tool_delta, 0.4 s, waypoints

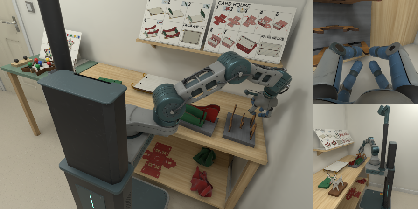R 592 564 804, 17 90 39, 91 -30 29, 27, tips 0 -23 158, 23 0 157, 0 23 157, -23 0 157. Base. Camera 1487, 4 57 82, 100 -6 0

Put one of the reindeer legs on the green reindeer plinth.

R494493526499500500486t500508500i492500500m500492500r508500500 B500500500
